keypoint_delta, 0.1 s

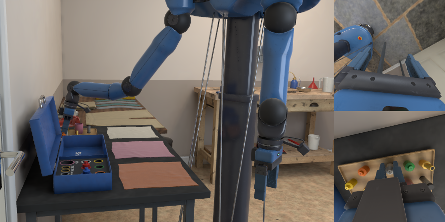R -506 423 1688, -24 97 -6, -23 0 97, 23. L 292 383 915, 0 100 0, -56 0 -83, 94. Base. Camera 455, 1 18 98, 100 -3 0

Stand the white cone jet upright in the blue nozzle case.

R500498500499500505501500495 L500500500 B500500500
